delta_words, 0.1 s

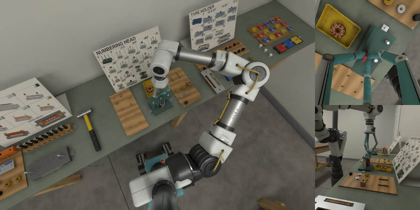R 8 732 350, -1 100 1, 47 2 -88, 2, tips 0 -11 199, 5 2 198, -5 2 199. Camera 867, 0 93 36, 100 0 0

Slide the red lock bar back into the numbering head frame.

R down 11 near 1 open 5t500517494i490486494m507488496
